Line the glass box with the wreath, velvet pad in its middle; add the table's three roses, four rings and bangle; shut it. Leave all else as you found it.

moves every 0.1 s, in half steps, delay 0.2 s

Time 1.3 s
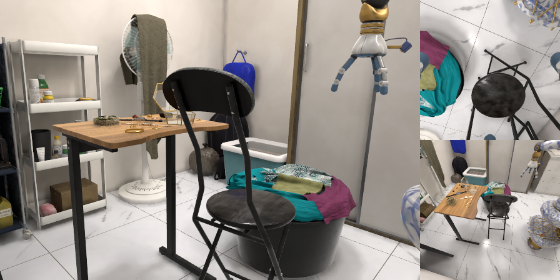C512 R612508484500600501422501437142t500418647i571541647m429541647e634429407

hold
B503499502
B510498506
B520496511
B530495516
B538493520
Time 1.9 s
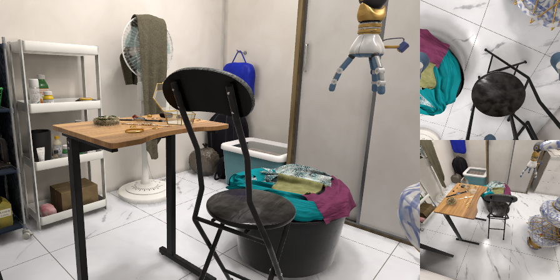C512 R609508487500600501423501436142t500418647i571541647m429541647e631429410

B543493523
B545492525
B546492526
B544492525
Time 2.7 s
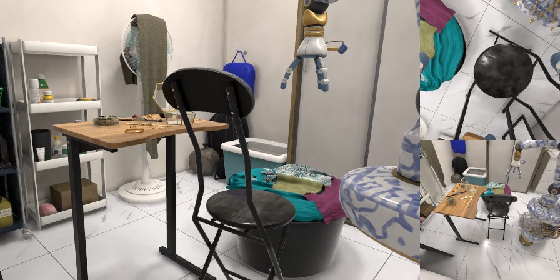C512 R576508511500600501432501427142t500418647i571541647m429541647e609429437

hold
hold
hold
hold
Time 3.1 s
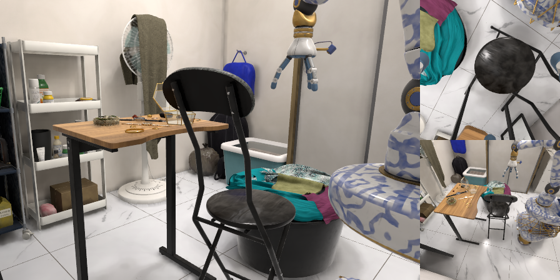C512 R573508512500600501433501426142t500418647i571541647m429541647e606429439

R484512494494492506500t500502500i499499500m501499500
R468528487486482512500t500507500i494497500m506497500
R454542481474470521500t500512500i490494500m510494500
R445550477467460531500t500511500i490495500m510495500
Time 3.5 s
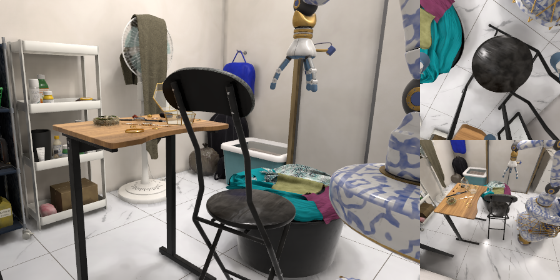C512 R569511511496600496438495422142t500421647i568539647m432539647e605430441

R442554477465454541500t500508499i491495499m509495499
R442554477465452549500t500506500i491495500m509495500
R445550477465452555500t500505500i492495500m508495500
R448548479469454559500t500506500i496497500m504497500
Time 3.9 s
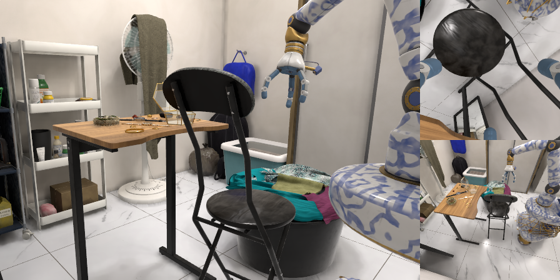C512 R557521505477592468470462412113t500434647i555532647m445532647e603436455

R452546481473462559500t500503500i500499500m500499500
R456542483477468555500t500504501i490494500m510494500
R458544481481472552500t500499500i499500500m501500500e552576591
R456546479483474552500t500502500i497498500m503498500e596602604
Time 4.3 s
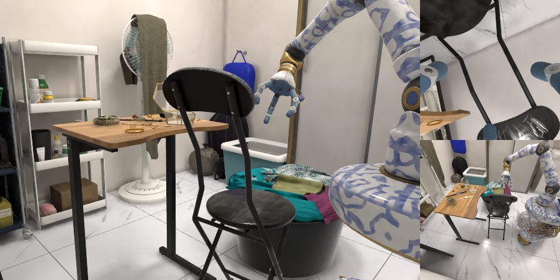C512 R546530500459570441515442420101t500439647i550528647m450529647e603447472

R456540483485478554500i504502500m496502500e610630604
R454538483487484550500e590644586
R456536483489488544500e565644565
R462532485491492534500e539626545
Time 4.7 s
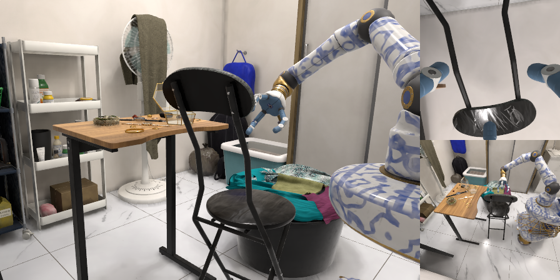C512 R536539495449545427549445432100t500441647i550528647m450528647e621472493

R470526489495496526500e523596528
R482516492498500514500e512556514
R492508496e506520504
hold
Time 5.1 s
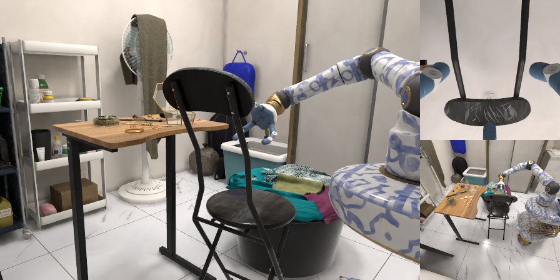C512 R530544493445531423561452437101t500441647i551529647m449529647e627492499

R500500500500500500500
hold
R500500498t500504500i499500500m501500500
R488506484t500509500i494497500m506497500e500508502
R473512467t500512500i490495500m510495500e498524506
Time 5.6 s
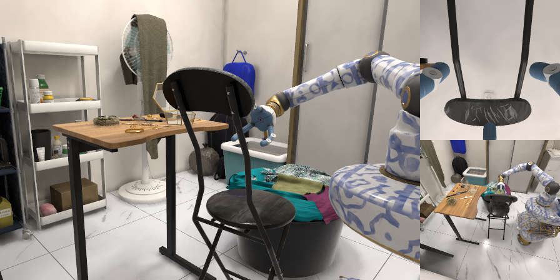C512 R530544492445531423562453437100t500442647i551529647m449529647e627493499

R459520449498498500500i490495500m510494500e498546508
R449526435t500505500i490494500m510494500e494564510
R438530425t500506500i491494500m509495500e490570508
R434532419500500502500i496497500m505497500e480574506
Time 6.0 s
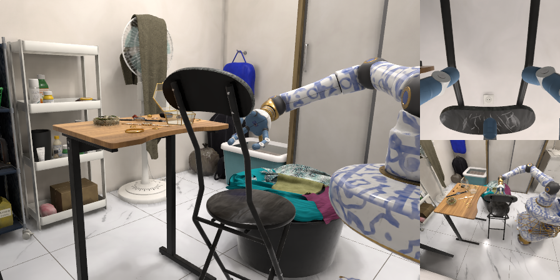C512 R522548483445530422562452438076t500454647i540523647m460523647e626501501

R434528417t500505500i496498500m504498500
R434522417t500503499i496498499m503498499
R442514423500500500500t500509498i487493497m512493497
R448510429t500502499i497499499m503498499
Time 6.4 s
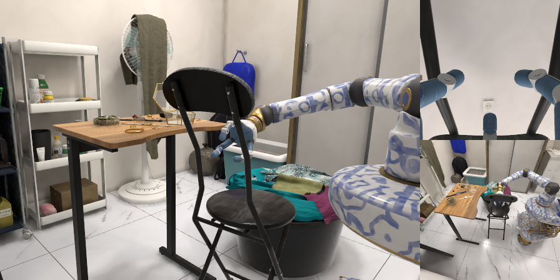C512 R508554466446529422563452438063t500460647i534519647m466519647e619512502

R453504431t500500501i503502501m498501501
R453500431m494503501
R453500431t500493501i509505501m491505501
R455500433t500489500i511506500m488507500
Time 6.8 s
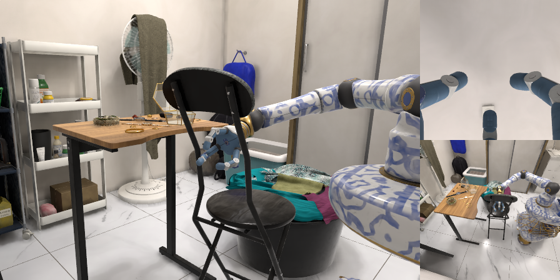C512 R498555451446529421563452439058t500462647i532519647m469518646e610513502

R461498445t500484500i514508500m486509500
R471494461t500483500i515509500m485509500
R483486474t500486500i513508500m487508500
R490480482
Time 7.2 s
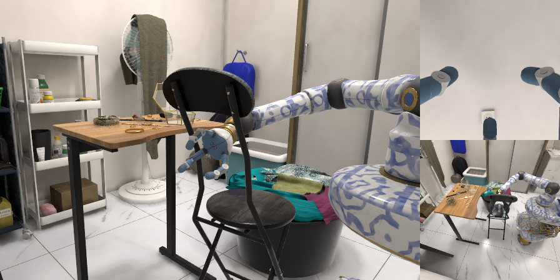C512 R489555439446529421563452439092t500445647i546527647m454527647e601513500

R494476492
R496474496
R498472498
R500472500
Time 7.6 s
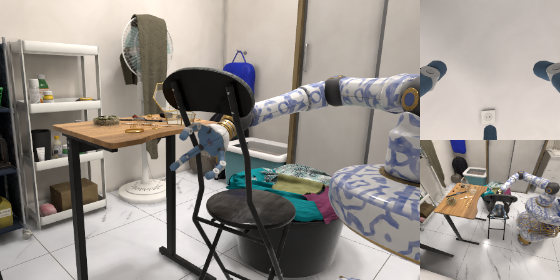C512 R488550436446529421563452439110t500437647i554532647m446532647e599510500

R500474500
R500476500
R500484500
hold
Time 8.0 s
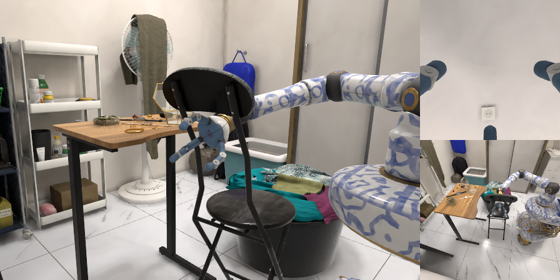C512 R488545436445530422563452438110t500437647i554532647m445532647e600507500

hold
hold
R502488500
R502476498
R502468498
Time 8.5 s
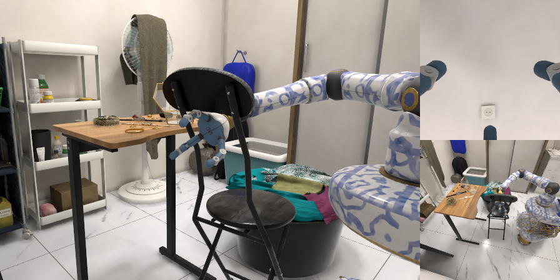C512 R488543436445529422563452438110t500437647i554532647m445532647e600506500

R504458498
R504454496
R506456494
R508456496510498492500m500499500
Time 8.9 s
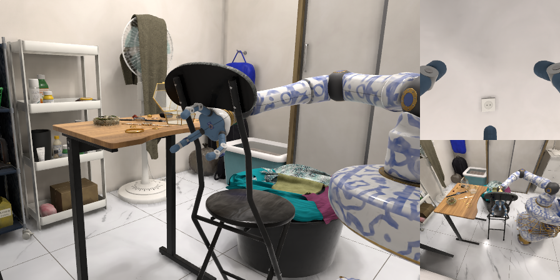C512 R488538436444525421564452440110t500437647i554532647m445532647e602507501

R510458496
R512460496
R514464498514500492500
R518466500
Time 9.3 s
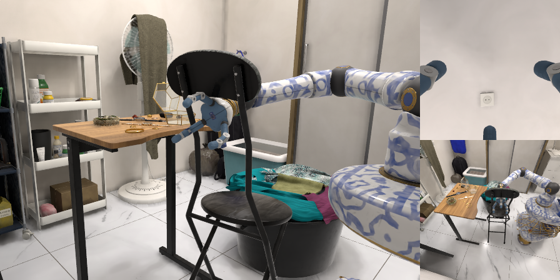C512 R490532436445524420564451441110t500437647i554532647m445531647e604503501

R520468502
R524470505
R526472507514498492500m500501500
R528474511
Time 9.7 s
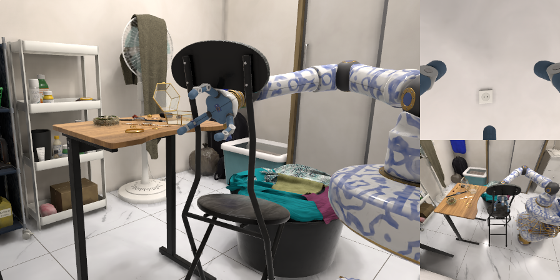C512 R494527437445525421564451440110t500437647i554532647m445531647e608499501

R528476513514500490500
R530480515
R532480515
R530480517514500492500
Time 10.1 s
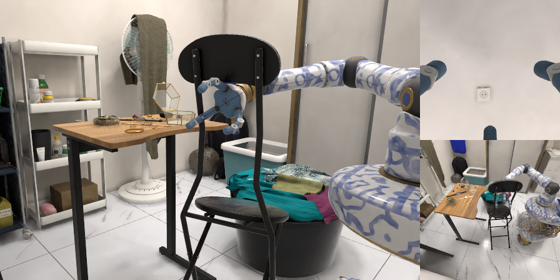C512 R500524439445526421563451440110t500437647i554532647m445532647e614496500

R528482519
R526482517t500498499
R524482517516500492500t500498499
R520482514t500498499
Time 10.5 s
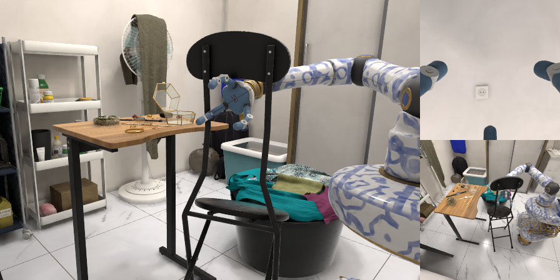C512 R505522443445526421563451440109t500438647i554532647m445532647e620495500

R516482512
R516482510514500490500
R512482508t500499500
R510484506
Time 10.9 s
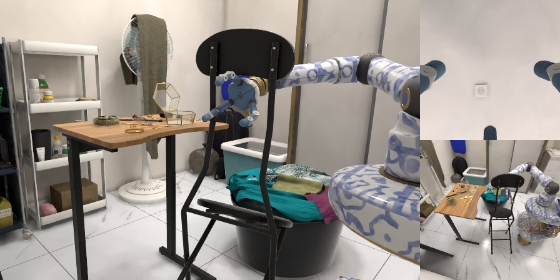C512 R508520445445527421563452440111t500436646i554532647m445532647e624494500

R508484506
hold
R504488504t500501500
hold
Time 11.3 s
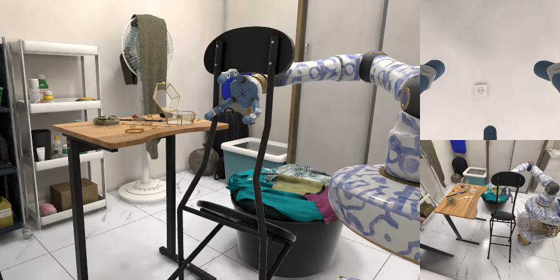C512 R510519446445528421563452439111t500436646i554532647m445532647e625492499

hold
hold
hold
hold
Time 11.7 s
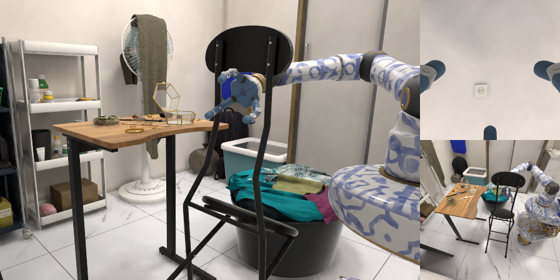C512 R510519446445528421563452439111t500436646i554532647m445532647e625492499

hold
hold
hold
hold
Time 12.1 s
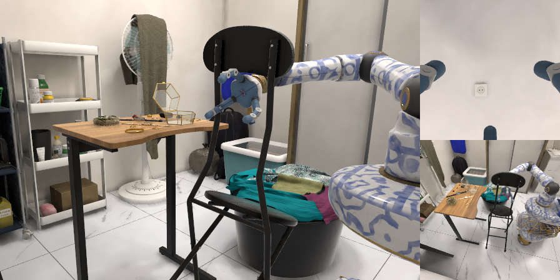C512 R510519447445528421563452440111t500436646i554532647m445532647e625493499

hold
hold
hold
hold
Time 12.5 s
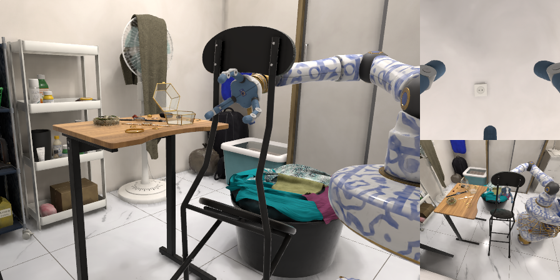C512 R510519446446528421563452440111t500436646i554532647m445532647e625493499

hold
hold
hold
hold
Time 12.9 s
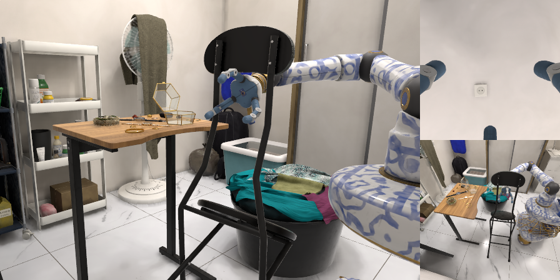C512 R509519446446528421563452439110t500437646i554532647m445532647e625492499

hold
hold
hold
hold
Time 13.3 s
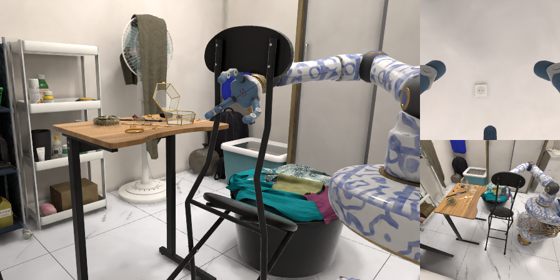C512 R510519447445528421563452439110t500437646i554532647m445532647e625492499

hold
hold
hold
hold
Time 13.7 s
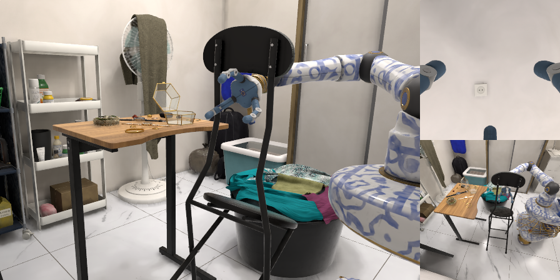C512 R510519446446528421563452440110t500437646i554532647m445532647e625493499

hold
hold
hold
hold
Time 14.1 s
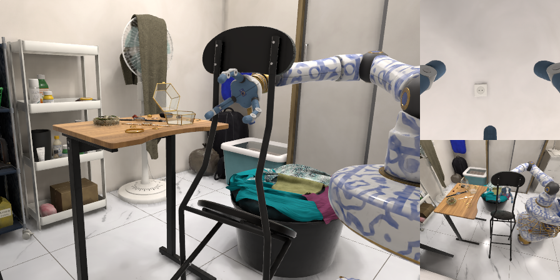C512 R510519446446528421563452440110t500437647i554532647m445532647e625492499

hold
hold
hold
hold
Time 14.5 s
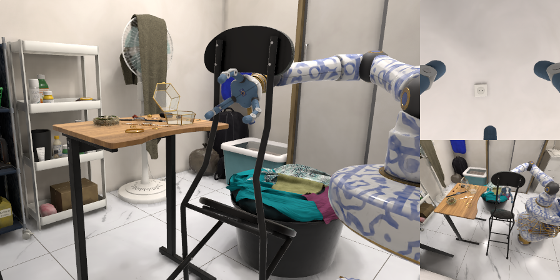C512 R510519446445528421563452439110t500437646i554532647m445532647e625492499

hold
hold
hold
hold
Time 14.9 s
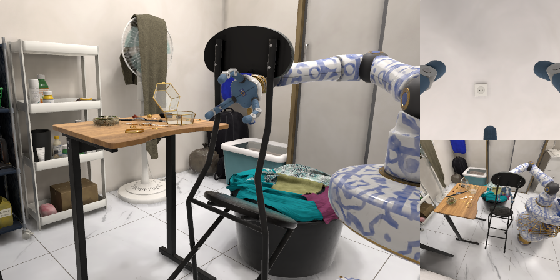C512 R510519447445528421563452439110t500437646i554532647m445532647e625493499

hold
hold
hold
hold
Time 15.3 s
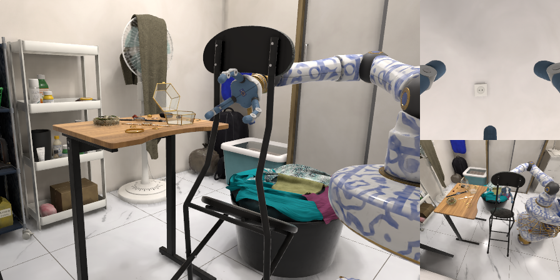C512 R510519446446528421563452440110t500437646i554532647m445532647e625493499

hold
hold
hold
hold
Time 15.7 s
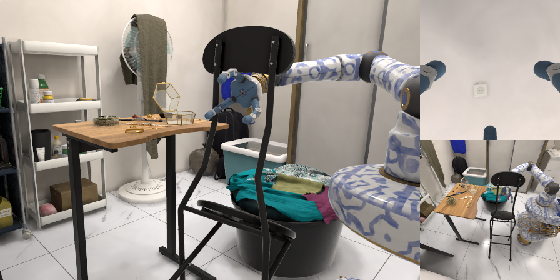C512 R509519446446528421563452439110t500437646i554532647m445532647e625492499

hold
hold
hold
hold
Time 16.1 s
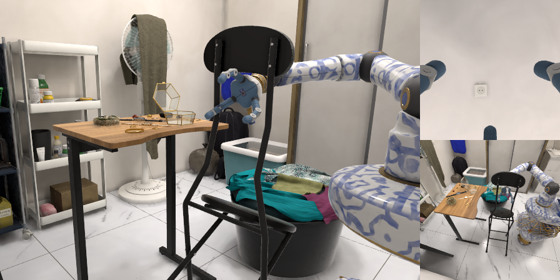C512 R510519446445528421563452439110t500437646i554532647m445532647e625492499

hold
hold
hold
hold
